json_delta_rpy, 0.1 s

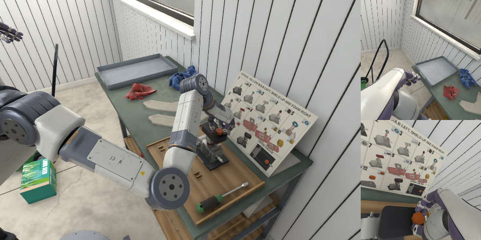R 405 -630 197, 1 1 -100, 24 -97 0, 22, tips 16 28 124, 24 64 125, 7 65 125, -10 41 57, -22 41 51. L 518 273 437, 25 -72 -64, -91 -41 11, 96, tips 15 12 123, 21 -106 124, 4 -106 125, -13 -107 122, -28 -104 102. Camera -219 -630 739, 75 18 -63, 23 -97 0

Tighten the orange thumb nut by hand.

{"right": {"position": {"x": 0.4, "y": -0.3, "z": 0.1}, "grip": 0.29, "thumb": {"thumb_x": -0.1, "thumb_y": -1.0, "thumb_z": 0.1}, "index": {"index_x": -0.1, "index_y": 1.5, "index_z": 0.0}, "middle": {"middle_x": 0.3, "middle_y": 1.5, "middle_z": 0.0}}}
